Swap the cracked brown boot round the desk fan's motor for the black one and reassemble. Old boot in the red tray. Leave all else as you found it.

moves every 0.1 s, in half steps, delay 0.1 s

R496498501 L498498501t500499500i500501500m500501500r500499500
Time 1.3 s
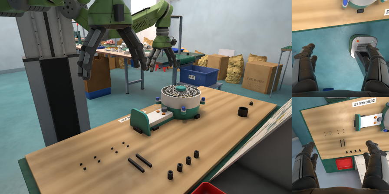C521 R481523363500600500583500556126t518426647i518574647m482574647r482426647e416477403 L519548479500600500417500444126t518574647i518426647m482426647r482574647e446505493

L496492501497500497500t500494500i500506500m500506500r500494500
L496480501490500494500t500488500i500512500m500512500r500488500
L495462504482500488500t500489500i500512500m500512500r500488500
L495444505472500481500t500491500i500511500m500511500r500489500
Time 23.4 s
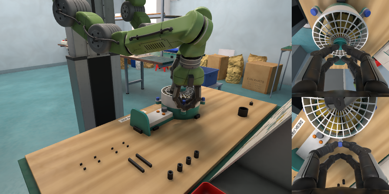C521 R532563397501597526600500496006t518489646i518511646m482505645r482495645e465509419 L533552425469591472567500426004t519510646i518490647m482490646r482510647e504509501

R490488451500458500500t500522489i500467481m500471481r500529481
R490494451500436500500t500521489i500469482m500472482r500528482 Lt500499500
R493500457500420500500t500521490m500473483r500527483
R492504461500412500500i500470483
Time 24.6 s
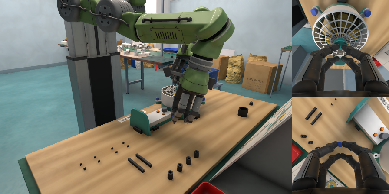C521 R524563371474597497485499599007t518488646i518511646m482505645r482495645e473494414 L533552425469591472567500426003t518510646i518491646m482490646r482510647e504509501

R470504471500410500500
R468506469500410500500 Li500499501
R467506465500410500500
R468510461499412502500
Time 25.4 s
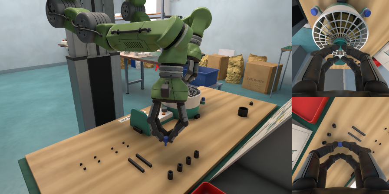C521 R512569352498597475400500505007t518488646i518511646m482505645r482495645e455502417 L533552425469591472567500426003t518509647i518490646m482490646r482510647e504509501

R498514475500472500500
R499508486500484500500
R498506493498490499500
R500502494498494499500
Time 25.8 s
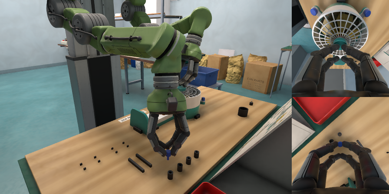C521 R512571347502597475400499490007t518488646i518511646m482505645r482495645e454502415 L533552425469591472567500426003t518509647i518490646m482490646r482510647e504509501

Lt501503501
R498500499500498500500 Li500498501
hold
R500500500
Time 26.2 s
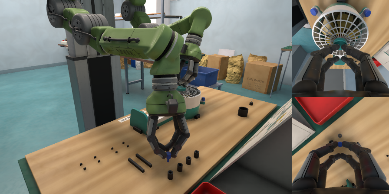C521 R512571347503597474401500488007t518488646i518511646m482505645r482495645e454502415 L533552425469591472567500426003t518509646i518490646m482490646r482510647e504509501

Lt501504501
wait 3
Li500498502
hold
hold
Li500497502
hold
R500500497
R501502490 Lt500503502
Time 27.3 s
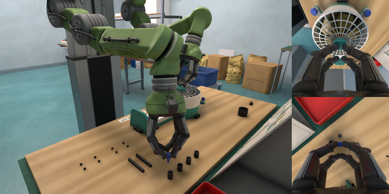C521 R512572346503597474401500488007t518488646i518511646m482505645r482495645e454502415 L533552425469591472567500426004t519510646i518491646m482490646r482510647e504509501

R503504484
R503504479 Li500496502
R502508480
R502512486
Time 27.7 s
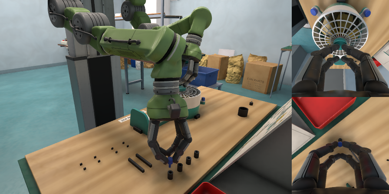C521 R513573342503597475401500488007t518488646i518511646m482505645r482495645e456501411 L533552425469591472567500426003t519510647i518490647m482490646r482510647e504509501

R501514493
R498516499
R499514502t500511496i500484493m500486493r500514493
R500510503t500501500i500498500m500498500r500502500
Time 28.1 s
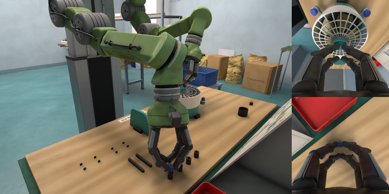C521 R513576341503597475401500488007t518488646i518511646m482505645r482495645e457502411 L533552425469591472567500426003t519510647i518490647m482490646r482510647e504509501

R502506501t500499500i500501500m500501500r500499500 Lt499504501
Rt500499500i500501500m500501500r500499500
Rt500499499i500501499m500501499r500499499
Rt500498499i500502499m500502499r500498499
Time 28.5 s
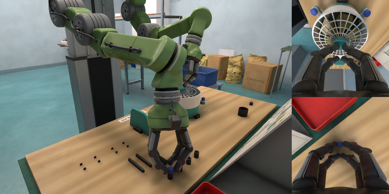C521 R513577341503597474401500488012t518486647i518513646m482507646r482493646e457502410 L533552425469591472567500426005t518511647i518490646m482490646r482510647e504509501

Rt500493499i500507500m500510500r500490500
Rt500494500m500510501r500490501 Lt501501501i500496502
Rt500497500i500503500m500509501r500491501
Rt500501501
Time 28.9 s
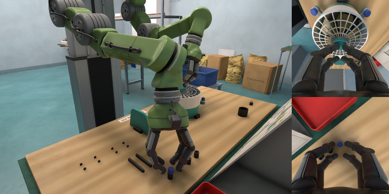C521 R513577341503597474401500488023t518480646i518519646m482517646r482483646e457502410 L533552425469591472567500426005t518511647i518490647m482490646r482510647e504509501

hold
R499494502t500501500 L497510503t501501501
R499484502
R499470510501496498500
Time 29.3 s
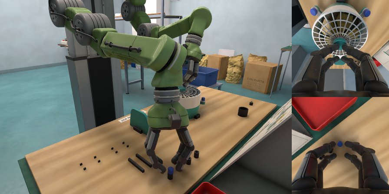C521 R513576341503597474401500488021t518481647i518519646m482519646r482481646e457502411 L533552425469591472567499426005t518511647i518490647m482490646r482510647e504509501

R497456527501488498500 Lt501501500
R495446551500478500500
R491444577499466502500
R489446597500456500500
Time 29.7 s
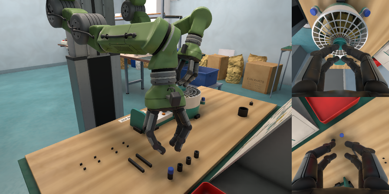C521 R512565352508596475404500472021t518481646i518519646m482519646r482481646e450502420 L533552425469591472567500426005t518511647i518490647m482490646r482510647e504509501

R488452607502450501500 Lt501500500
R487462611502448501500
R487474614502448501500
R486484616502446501500e442508553
